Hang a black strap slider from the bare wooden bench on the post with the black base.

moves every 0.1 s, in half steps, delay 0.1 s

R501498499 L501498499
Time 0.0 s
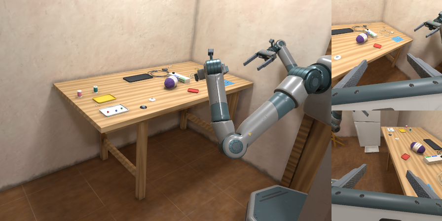C526 R657613673423551463460505591128e749631645 L566601568515542590595468499128e579643466

B500500504
B501501515
R503498497 B501502531
B502504545
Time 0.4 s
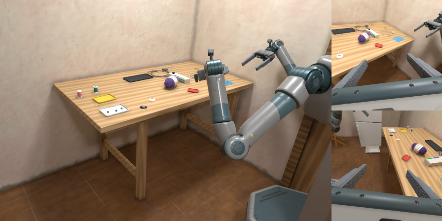C526 R652613671424551461457505590128e746631645 L564601563513542590595468502128e580643463

L502498496 B502504555
B503505564
B503505569
B503505571
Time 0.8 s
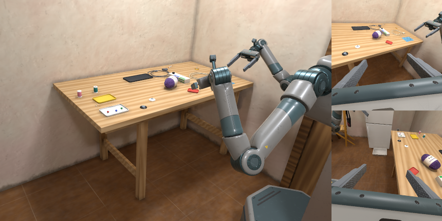C526 R623613657432551448441505581128e723631648 L555601535497542591593467519128e588643442

B502505569
B502505563
B502504554
B502503543
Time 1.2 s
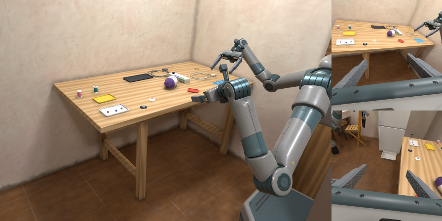C526 R591613632445552434425505566128e687631645 L552601499477542588586467538128e606643412

B502502529
B501501513
hold
hold
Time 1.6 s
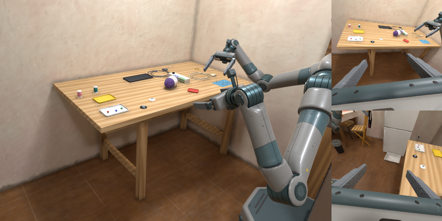C526 R584613626449552431422505562128e679631644 L552601490472542587584467543128e611643406

hold
L502498500
hold
hold
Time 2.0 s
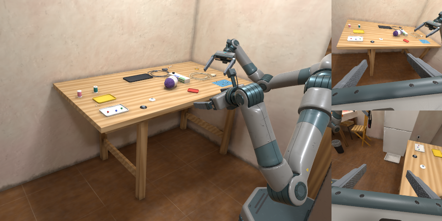C526 R584613626449551431422505562128e679631644 L552601490472542587584467543128e611643406

hold
R513504517500510500495e525504516
R521510536501518498486e551508530
R534516560501530498500e568518534
R540520575501538496492e575528526
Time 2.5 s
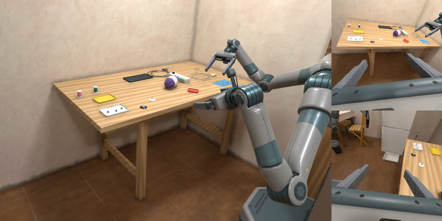C526 R586614630445552435426505567114e686632648 L552601491472542587584467543128e611643406

R543524582501542496500
R544526586501544496491
R546526585501544496500
R547524587501544496492
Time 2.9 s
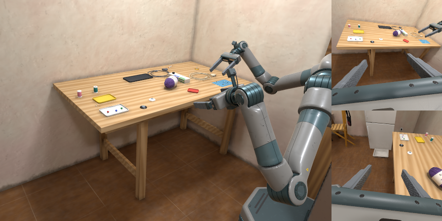C526 R593618644432554451446506584097e699638651 L552601491472542587584467543128e611643406

R549526587501544496500
R549526587501544496491
R551526586501544496500
R549524587501544496492
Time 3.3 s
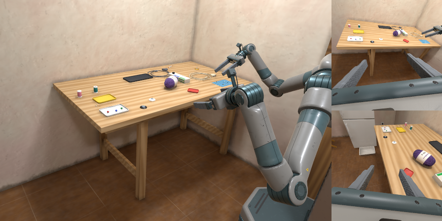C526 R601623659423557471470507595080e711643652 L552601491472542587584467543128e611643406

R551526588501544496500
R551526588503544495491
R551526588503544495500e537520493
R551524586503544495491e515530480
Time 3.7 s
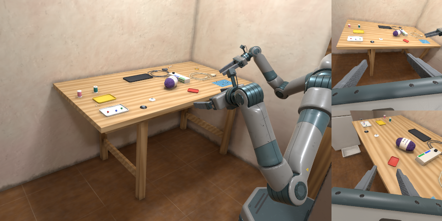C526 R608627673420559490493507600063e719645652 L552601491472542587584467543128e611643407

R553526586500546494500e494538467
R553526586500546494492e473542457
R555526587500546494500e463540454
R555526587502546493491e460536455
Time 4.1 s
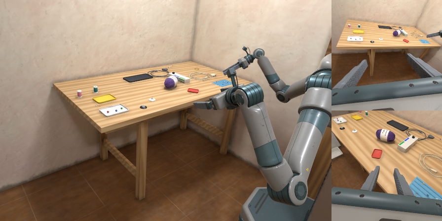C526 R617632688422561512520506598046e720651648 L552601491472542587584467543128e611643406

R557528587502544493500e458530457
R557528587502544493492e459526461
R557528585502546493500e458520465
R557526585502546493491e457516468
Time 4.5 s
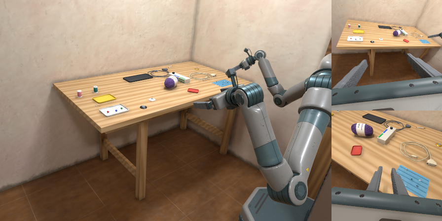C526 R627637705431564535548504588029e712657639 L552601491472542587584467543128e611643406

R558526584503546495500e455510470
R558528582503544495495e451508469
R551540572501540496500e447510460
R539552556501534496500e440514449
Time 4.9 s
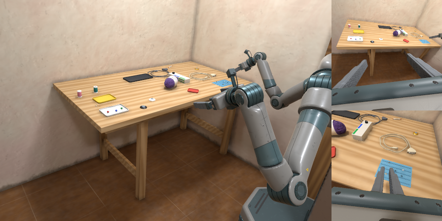C526 R637642720444565552569502572015e704659634 L552601491472542587584468543128e611643406

R523556533e443516446
R512550514501510498500e452514450
R505532503e469508467
R502514500
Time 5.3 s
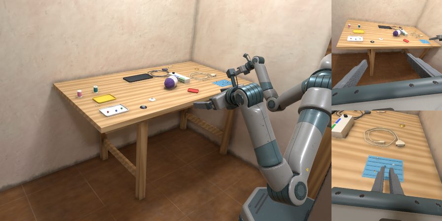C526 R641650726451566558577501564015e698661627 L552601491472542587584467543128e611643406

hold
hold
hold
hold
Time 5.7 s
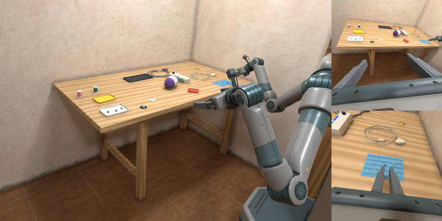C526 R641652726452566558577500563015e696662625 L552601491472542587584467543128e611643406

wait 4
R479510524497502497500e455476501
R458524548492502494500e417448505
R442542558490500492500e399432507
R446554555490500492500e413434508
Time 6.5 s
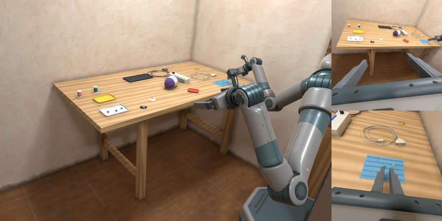C526 R637654729453567557578500563015e690658625 L552601490472542587584468543128e611643406

R463546534492500494500e438454501
R484532517e462474495
R497518505500500498500e482490492
R502510501
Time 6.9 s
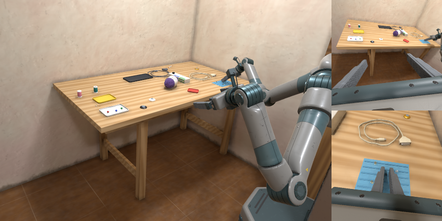C526 R630662736456572554578500563015e677649625 L552601491472542587584467543128e611643406

hold
R502502500
hold
R502500500
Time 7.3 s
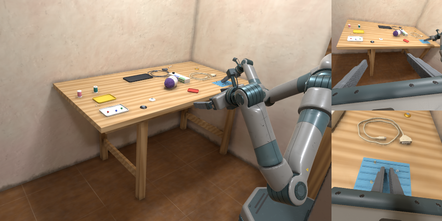C526 R630663736456572554577500563015e677649625 L552601491472542587584467543128e611643406

hold
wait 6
R502502501500500500497
R502502501500500500496
hold
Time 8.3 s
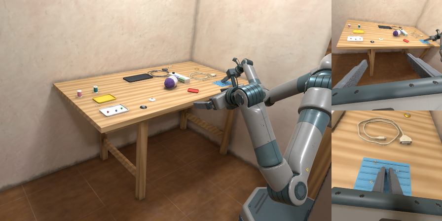C526 R630663736456572554577500563011e677649625 L552601490472542587584467543128e611643406

R502500500500500500497
hold
hold
hold
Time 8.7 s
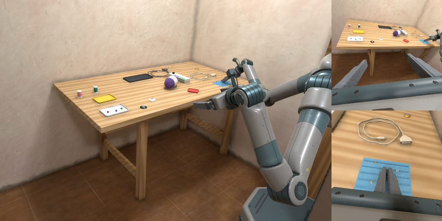C526 R630663736456572554577500563007e677649624 L552601491472542587584467543128e611643406

R502496501
R502488501
R504462501
R504434499
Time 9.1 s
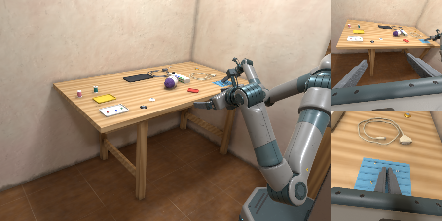C526 R630663736456572554577500563007e677649625 L552601491472542587584467543128e611643406

R502416500
R502418500
R502442501
R502470501
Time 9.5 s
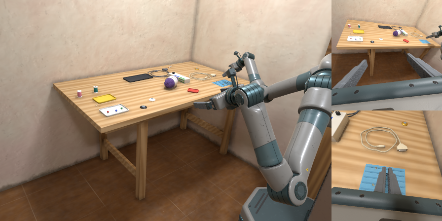C526 R630649736456572554577500563007e673643628 L552601490472542587584467543128e611643406

hold
hold
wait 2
B500503500
B501509500
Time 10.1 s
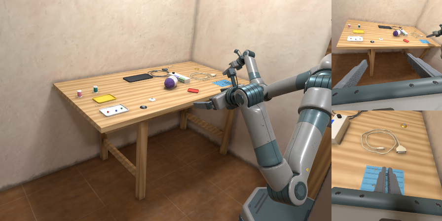C526 R630647736456572554577500563007e673642628 L552601491472542587584467543128e611643406

R501498498 B503516500
B504523500
B504529500
B505535499
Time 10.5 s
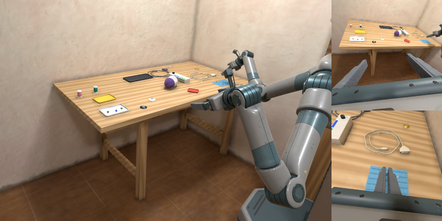C526 R624648731456572554577500563007e665642622 L546601486472542586584468543128e604643400

B506541499
B507546499
B507551499
B508555499
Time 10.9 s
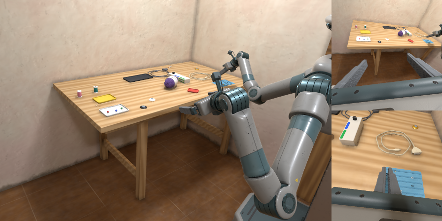C526 R612648721456572554578500563007e655642612 L534601475472542587584468543128e593643391

B508559499
B509563499
B510566499
B510568499
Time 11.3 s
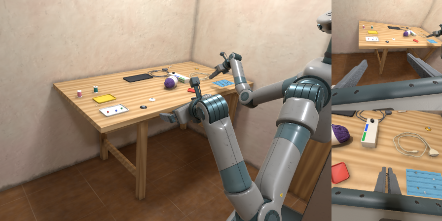C526 R591648701457572554578500563007e631642590 L512601456473542587585468542128e567643369

B510570499
B510571499
B510571499
B510571499
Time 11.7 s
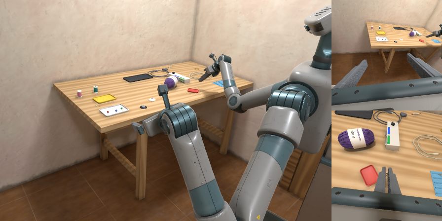C526 R571648683457572554578500563007e613642575 L491601438473542587585467542128e550643353

B510571499
B510569499
B510567499
B510565499
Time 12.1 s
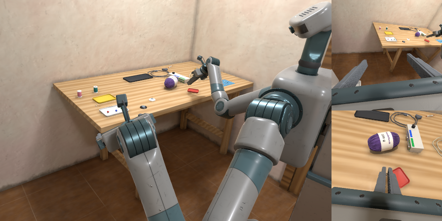C526 R548647662457572555578500562007e590642554 L468601417473542587585467542128e526643333

B509562499
B508557499
B508553499
B507549500
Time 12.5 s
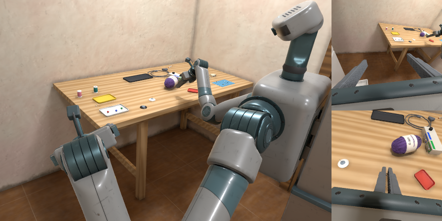C526 R526647642457572555578499562007e566642532 L445601398474542587585467541128e500643311

B506544500
B505538499
B505532499
B504526500
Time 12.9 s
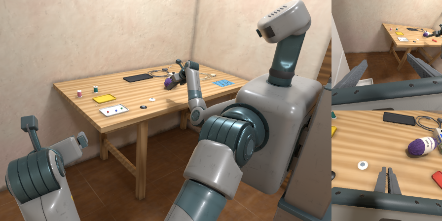C526 R513647630457572555579499562007e553642521 L431601386474542587585467541128e487643300

B503520500
B502513500
B501507500
hold
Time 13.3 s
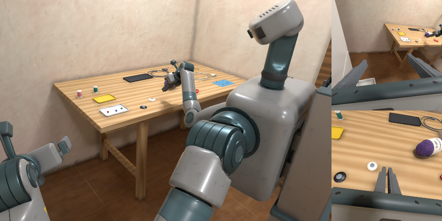C526 R507647625457572555579499562007e548642517 L425601381474542587585467541128e482643296

hold
hold
hold
R499498496
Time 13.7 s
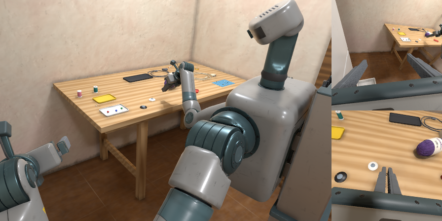C526 R507648625457572555579500562007e548642516 L425601381474542587585468541128e482643296

R490504478
R475508455
R457514425
R443512406
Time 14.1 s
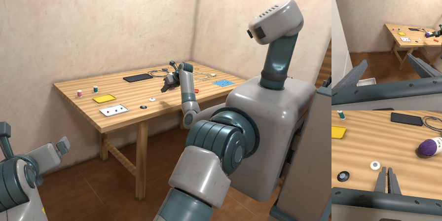C526 R504649620457572555579500562007e545645511 L425601381474542587585467541128e482643296

R438512395e464528412
R435508391e465524410
R435506389e467520409
R436504393e470516411
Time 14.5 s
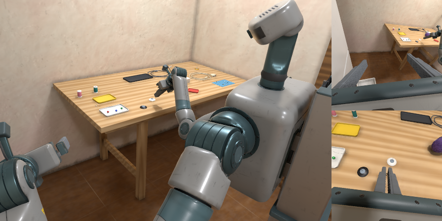C526 R493651602457572555579499562007e539649495 L425601381474542587585467541128e482643296

R449504410e486518433
R461500434e502520462
R479502460e508516485
hold
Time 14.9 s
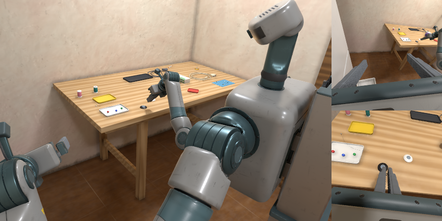C526 R485651588457572555579499562007e537652486 L425601381474542587585467541128e482643296

hold
hold
hold
hold
hold
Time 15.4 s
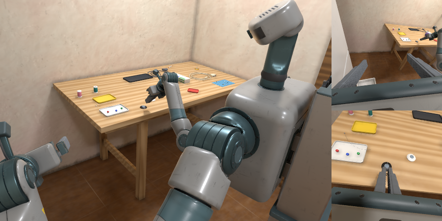C526 R483651586457572555579500562007e538653486 L425601381474542587585467541128e482643296

R502496501
hold
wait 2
R492502515
R477504531
